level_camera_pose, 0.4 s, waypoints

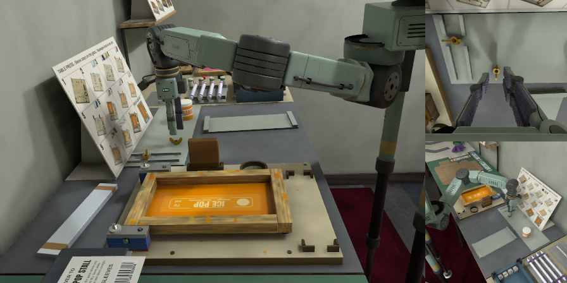R -138 390 964, 0 100 0, 9 0 100, 28. Base. Camera 454, -3 42 91, 100 7 0
R466598491500600500509500600028 B500500500

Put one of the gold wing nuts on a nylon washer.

R465607491500600500512500599028
